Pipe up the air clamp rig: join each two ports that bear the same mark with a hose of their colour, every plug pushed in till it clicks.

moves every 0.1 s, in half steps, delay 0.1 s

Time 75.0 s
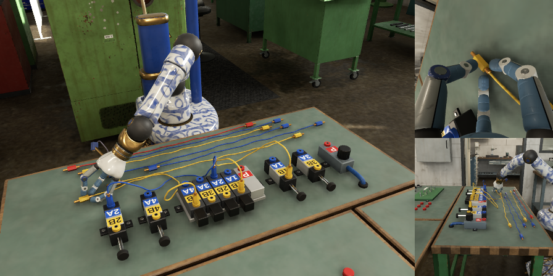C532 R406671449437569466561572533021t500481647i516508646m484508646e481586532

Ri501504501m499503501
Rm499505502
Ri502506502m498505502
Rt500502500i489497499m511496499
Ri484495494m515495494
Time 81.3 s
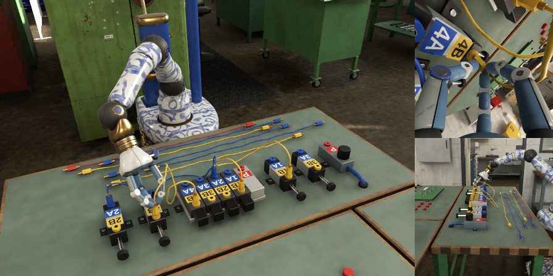C532 R460652419542574448543433440012t500483646i510507646m491508645e453586528

R497534503i492494496m508494496
R498538501i492494496m508493496
R500536502
R500536500
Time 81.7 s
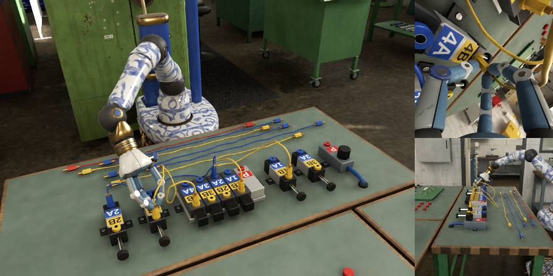C532 R459655420542573447543432440016t500483646i510512646m491512646e452586529

hold
R503522495
R506512493
R509502490
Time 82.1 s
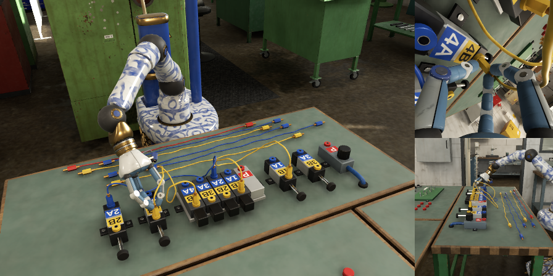C532 R459655420542573447543432440017t500483646i510513646m491513646e452585529

R509496490
R508494494
R505494497i492497497
R502496499i494499497m507498497
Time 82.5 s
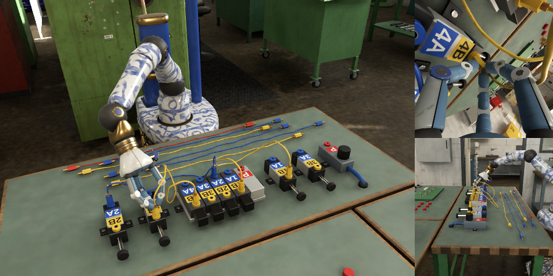C532 R460653419542575448543433439010t500483646i510505645m490505645e453586528

Ri494499498m507498497
R500498500i494498498m507497497
Ri495498498
Rt500499500i507506501m494506501
Rt500498500i509509501m492508501
R500498500i509509501m491509501
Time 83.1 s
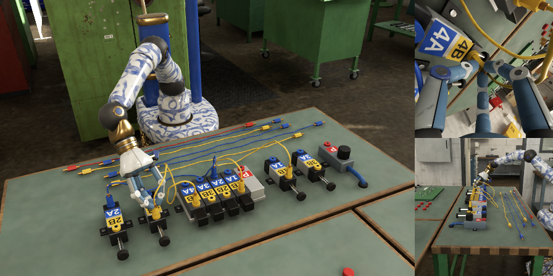C532 R461653419542575448543434439011t500482646i511503645m489504645e453586528

R497494503i504504501m496504501
R494490507i500500501m500500501
R491482514m501498500
R486476517
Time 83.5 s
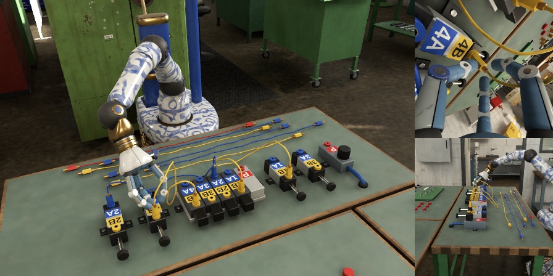C532 R460652419542575448543434439025t500481646i518511647m482511647e453585529

R482466523501498504500i499499500
R482460525502494509500
R486464525504488519500
R488472524508480528500
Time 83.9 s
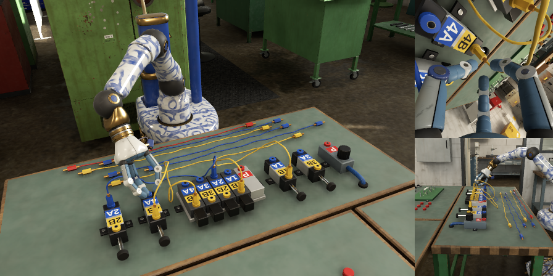C532 R457645424540576449546435440023t500481646i516510647m483510646e453581533

R489478528510476535500
R488484534511474540500
R489488540511474540500
R488494544511474540500
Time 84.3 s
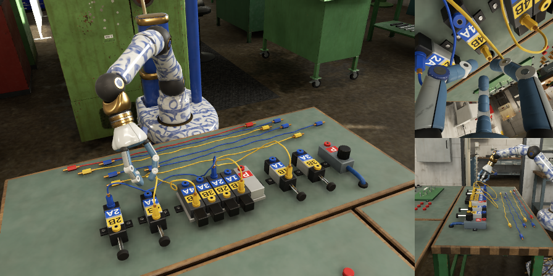C532 R454640430528587460570453446023t500481646i516510647m483510646e456579534

R487500548511474540500
R486504552511474540500
R485510554513474542500
R485516556513474542500
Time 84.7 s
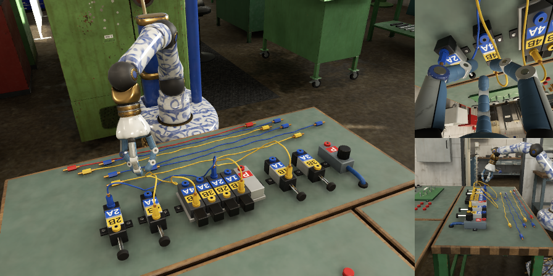C532 R451640439511594469587475457023t500481646i516510647m483510646e461575539

R485518556511474540500e537480535
R487522556511474540500e535480537
R487524555511474542500e531482536
R486528552511474542500
